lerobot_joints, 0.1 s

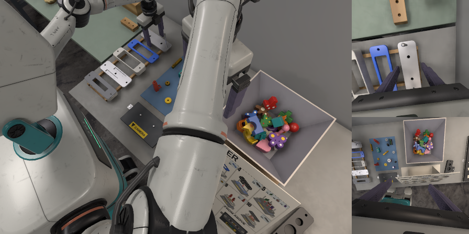R joints 151 15 -125 73 -32 99 -136, 427 -110 455, 0 0 -100, 0 -100 0, 128. L joints 89 41 -120 40 -66 71 -83, 578 479 26, 0 0 -100, 98 22 0, 76. Torso joints 364. Base. Camera 235 -312 900, 19 38 -90, 83 -56 -7
{"right_j1.pos": 151.2, "right_j2.pos": 14.9, "right_j3.pos": -125.2, "right_j4.pos": 73.0, "right_j5.pos": -32.0, "right_j6.pos": 99.0, "right_j7.pos": -136.4, "right_grip.pos": 100, "left_j1.pos": 89.3, "left_j2.pos": 41.2, "left_j3.pos": -119.8, "left_j4.pos": 39.7, "left_j5.pos": -66.2, "left_j6.pos": 70.7, "left_j7.pos": -82.6, "left_grip.pos": 60, "t1.pos": 364.4, "forward.pos": 0.0, "left.pos": 0.0, "turn_left.pos": 0.0}

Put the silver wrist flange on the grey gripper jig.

{"right_j1.pos": 151.2, "right_j2.pos": 14.9, "right_j3.pos": -125.2, "right_j4.pos": 73.0, "right_j5.pos": -32.0, "right_j6.pos": 99.0, "right_j7.pos": -136.4, "right_grip.pos": 100, "left_j1.pos": 89.3, "left_j2.pos": 41.2, "left_j3.pos": -119.8, "left_j4.pos": 39.6, "left_j5.pos": -66.3, "left_j6.pos": 70.6, "left_j7.pos": -82.6, "left_grip.pos": 28, "t1.pos": 364.4, "forward.pos": -0.2, "left.pos": 0.0, "turn_left.pos": 0.0}
